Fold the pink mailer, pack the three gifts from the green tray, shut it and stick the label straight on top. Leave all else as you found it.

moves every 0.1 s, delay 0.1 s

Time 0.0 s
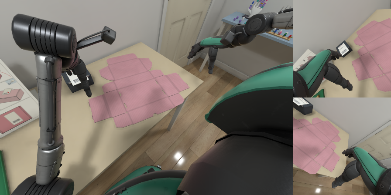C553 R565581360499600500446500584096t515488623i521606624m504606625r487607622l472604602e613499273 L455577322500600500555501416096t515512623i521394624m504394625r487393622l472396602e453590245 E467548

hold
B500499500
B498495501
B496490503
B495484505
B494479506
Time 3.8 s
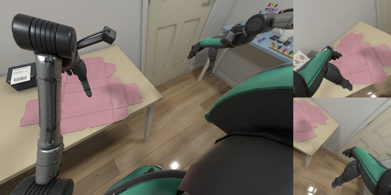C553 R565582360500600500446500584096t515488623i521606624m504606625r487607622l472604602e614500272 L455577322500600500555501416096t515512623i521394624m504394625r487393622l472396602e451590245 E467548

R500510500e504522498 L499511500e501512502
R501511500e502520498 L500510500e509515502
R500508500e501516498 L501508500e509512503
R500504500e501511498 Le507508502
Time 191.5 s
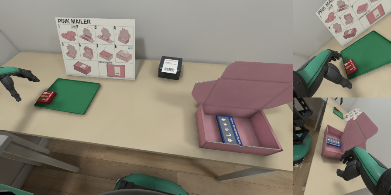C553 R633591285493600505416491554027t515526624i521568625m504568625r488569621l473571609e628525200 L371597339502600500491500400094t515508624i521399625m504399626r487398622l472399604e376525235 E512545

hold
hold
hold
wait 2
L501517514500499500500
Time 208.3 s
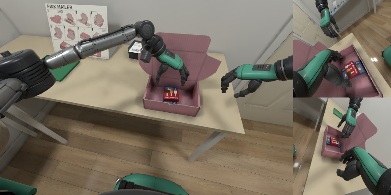C553 R578591324493600505420492559027t515526624i521568625m504568625r488569621l473571609e626550230 L523593343500600499400500509088t515505624i521402625m504402625r487401622l473402606e427551307 E512545

R494499504 L494500505 B496493502
R494499504 L495500504 B496493501
R495500504 L495499504 B497493501
R496500503 L497500503500501500500 B497494501
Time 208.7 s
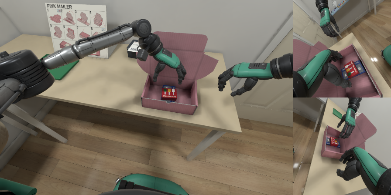C553 R576591326493600505420491560027t515526624i521568625m504568625r488569621l473571609e626551233 L521593345500600499400500509088t515505624i521402625m504402625r487401622l473402606e426551307 E512545

R497500503 L497500503 B498495501
R497500502 L497500502 B498496501
R497499502 L497499502
R497499501 L498500501 B499498500
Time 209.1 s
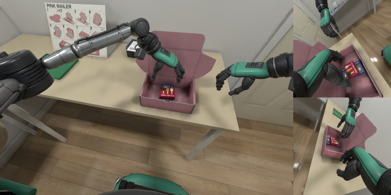C553 R575591327493600505420491560027t515526624i521568625m504568625r488569621l473571609e625552234 L520593346500600499400500510088t515505624i521402625m504402625r487401622l473402606e426551306 E512545

hold
R499500500 L499500500
R500500500 L500499500
hold
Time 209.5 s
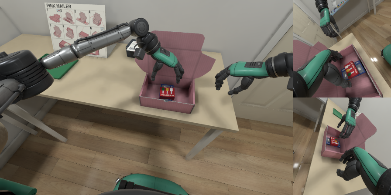C553 R574591327493600505420491560027t515526624i521568625m504568625r488569621l473571609e625552234 L519593346500600499400500510088t515505624i521402625m504402625r487401622l473402606e426551306 E512545

hold
hold
hold
R502500506497505504500t500494500i500505500m500506500r500506500l500506500 L498500498500492499500t500494500i500505500m500505500r500504500l500504502
R504500512494509509500t500491500i500508500m500509500r500509500l500509500 L495501496499484498500t500489500i500510500m500511500r500510500l500510503
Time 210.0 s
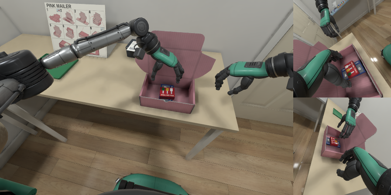C553 R574591327493600505420491560027t515526624i521568625m504568625r488569621l473571609e625552234 L519593346500600499400500510088t515505624i521402625m504402625r487401622l473402606e426551306 E512545

R505500515492512511500l500507500 L493501495498480498500t500488500i500511500m500512500r500511500l500511503
R505500514492512511500i500504500 L494501495499480498500t500488500i500511500m500512500r500511500l500510501
R505500514492512511500 L495501495499480497500t500488500i500511500m500512500r500512500l500511500
R506501514492512511500 L495501495499479497500t500489500i500512500m500512500r500512500l500512500
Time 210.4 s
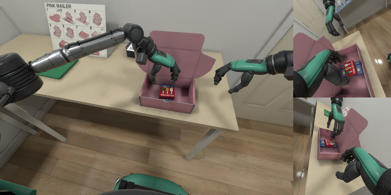C553 R575591332481598498430488570043t514518624i521576625m504577625r488577622l473579609e624555238 L518594345503600498401502489065t515493624i521413626m504413625r488412622l473413609e419551303 E512545

R505501514492512511500 L494501495499479498500t500490500i500512500m500512500r500512500l500513500
R505501514492512511500 L494501495499480498500t500491500i500513500m500511500r500512500l500506500
R505500514492512511500 L494501495498480497500t500491500i500506500m500505500r500506500l500505500
R505500514492512511500 L494501495498480497500t500501500m500501500r500505500l500503500e489498494
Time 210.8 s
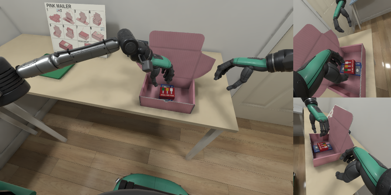C553 R577591338463593491447487584045t515517624i521577625m504577625r488578622l473579609e621557241 L515594342507600499410506457034t515479624i521430626m504430626r488429622l473429609e412551300 E512545

R505501514492512510500 L494501495499480498500t501493498i500505498m500503499
R505501514492512510500 L495500495499480498500t500498500i500502500m500502500
R505501514492512511500 L495500494499479498500t500497500i500502500m500501500
R505502513492512511500 L494501495498479498500t500491498i500505499m500502499
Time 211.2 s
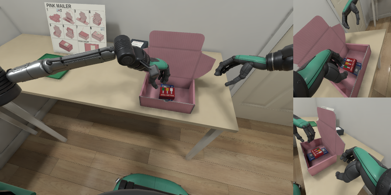C553 R578591344448585488463491593045t515517624i521577625m504577625r488578622l473579609e619559245 L513595340511599500425508434023t515473624i521436625m504434625r488434622l473432609e408551298 E512545

R505502513492512511500 L494501495498479498500t500499500i500501500m500501500
R504502515492512510500 L495501495499480498500t500494499i500503500m500502500
R501504523494509508500 L495501494499480498500t500504502i500497501m500499501
R498507533496505505500 L494504493499481498500t500503501
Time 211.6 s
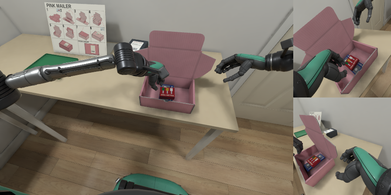C553 R580591350434574489480497598045t515517624i521577625m504577625r488578622l473579609e617560248 L511595338514599501448509415017t515469623i521437625m504435625r488434622l473432609e408553296 E512545

R495509543 L492516487499486498500m500499500
R493510544500501500500 L491526481499492499500
R493506529 L493521485i500499500
R497502511 L497508493500499500500
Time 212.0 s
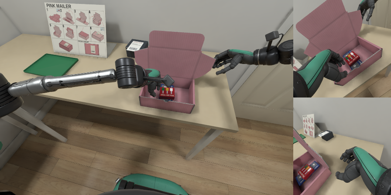C553 R578593366429570489485500599045t515517624i521577625m504577625r488578622l473579609e605560264 L508601333517599503467509406022t515472624i521435625m504435625r488434622l473432609e407558294 E512545

R501500501
hold
R498500500 L500502500t500497500i500503500m500503500r500503500l500502500
R488502503 L500510501i500502500m500501500l500503500e501500501
